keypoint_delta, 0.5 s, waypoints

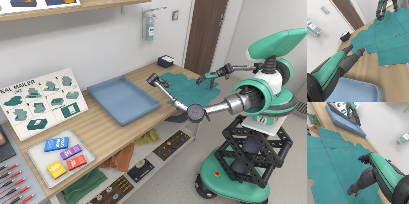R 447 798 1282, -24 97 4, -96 -24 12, 96, tips 15 -12 123, 21 106 124, 4 106 126, -13 107 122, -28 104 102. L 83 765 1121, 6 99 15, -29 16 -94, 50, tips 69 -86 89, 34 -146 93, 6 -157 98, -23 -147 94, -49 -122 84. Base. Camera 1643, 3 61 79, 100 -5 0

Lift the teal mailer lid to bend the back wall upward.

R504529497493502501495495502t500500500i500500500m500499500 L478580532501501512499499503t500498498i500500500m500500500r500500500l499499497 B500500500
